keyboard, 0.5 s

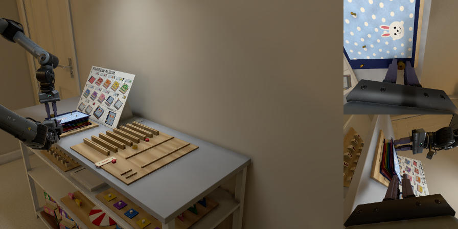R -536 472 1195, -9 5 99, -6 -100 5, 13. L -638 487 1373, 0 100 0, -84 0 -54, 22. Base. Camera 555, 0 34 94, 100 1 0

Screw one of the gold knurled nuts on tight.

L> s1 z18
